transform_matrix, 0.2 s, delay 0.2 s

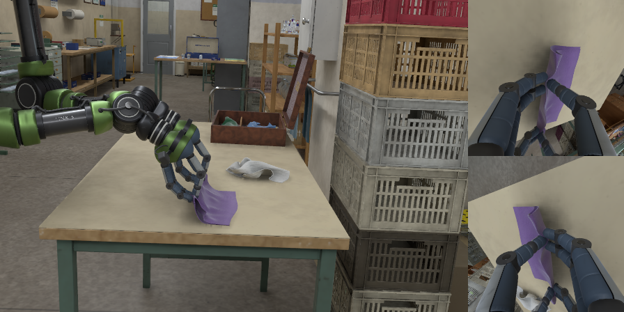R 591 -74 906, 38 0 -93, -92 5 -38, 0, tips 0 -8 145, 12 4 147, -12 4 147. L 590 67 906, 38 0 -92, 92 6 38, 0, tips 0 10 146, 12 -6 147, -12 -6 147. Base. Camera 725 -1197 1286, -3 97 -25, 100 5 5
right matrix: -0.049 -0.924 0.379 0.591 -0.999 0.051 -0.003 -0.074 -0.016 -0.379 -0.925 0.906; gripper: 0.000; thumb: 0.000 -0.008 0.145; index: 0.012 0.004 0.147; middle: -0.012 0.004 0.147
left matrix: -0.059 0.922 0.383 0.590 0.998 0.062 0.004 0.067 -0.020 0.383 -0.924 0.906; gripper: 0.000; thumb: 0.000 0.010 0.146; index: 0.012 -0.006 0.147; middle: -0.012 -0.006 0.147
base: 0.000 0.000 0.000

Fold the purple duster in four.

right matrix: -0.047 -0.833 0.551 0.560 -0.999 0.054 -0.004 -0.074 -0.026 -0.550 -0.834 0.882; thumb: 0.000 0.005 0.139; index: 0.012 -0.007 0.142; middle: -0.012 -0.007 0.142
left matrix: -0.046 0.833 0.551 0.559 0.998 0.058 -0.004 0.067 -0.035 0.550 -0.835 0.883; thumb: 0.000 -0.005 0.139; index: 0.012 0.005 0.142; middle: -0.012 0.005 0.142
